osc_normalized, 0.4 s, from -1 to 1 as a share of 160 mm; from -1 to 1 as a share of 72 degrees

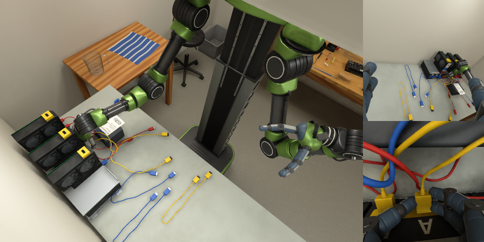R 680 -342 910, 11 8 -99, -4 100 8, 15, tips 0 -17 143, 12 16 145, -12 15 146. L 368 351 1346, 81 -50 -30, -40 -85 34, 126, tips 0 75 145, 12 -74 147, -12 -74 147. Base. Camera 810 293 1934, -46 -31 -83, -64 76 7

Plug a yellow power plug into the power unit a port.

[-0.002, 0.000, 0.002, 0.000, 0.000, 0.000, 0.68, 0.000, -0.189, 0.100, 0.000, 0.175, 0.077, 0.000, 0.173, 0.083, -0.002, 0.000, 0.001, 0.000, 0.000, 0.000, -1.00, 0.000, 0.000, 0.000, 0.000, 0.000, 0.000, 0.000, 0.000, 0.000, -0.002, 0.000, -0.001]
